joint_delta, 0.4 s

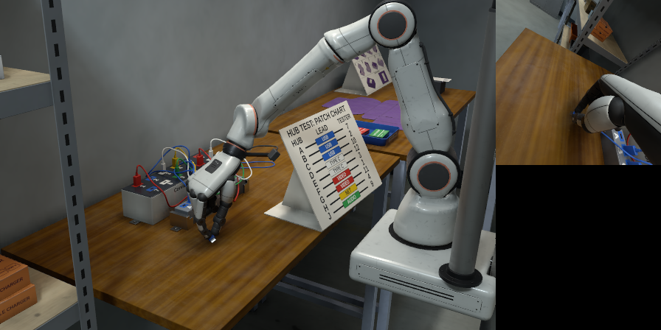R joints -17 14 119 43 40 -104, 520 254 910, -1 -3 -100, 37 93 -3, 0, tips 22 67 174, 22 90 177, 9 64 89, -14 61 80, -31 59 72. Torso joints 507. Base. Camera -199 1270 1560, 49 -80 -36, -85 -52 1

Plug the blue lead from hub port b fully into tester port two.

R486499511514481519501t501508497i502489497m500499501r500500500l501500500 B500500500
